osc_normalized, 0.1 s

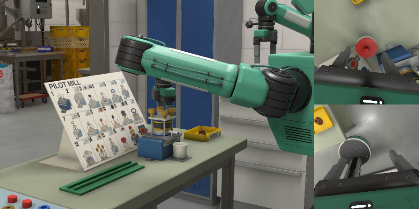R 417 -285 304, -1 0 -100, 0 -100 0, 110. L 572 151 98, -1 0 -100, -90 44 0, 76. Camera -549 1366 440, 68 -71 -17, -72 -69 0

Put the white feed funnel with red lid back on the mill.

[0.000, 0.000, 0.000, 0.000, 0.000, 0.000, -1.00, 0.003, -0.001, -0.070, 0.000, 0.000, 0.000, -0.38]
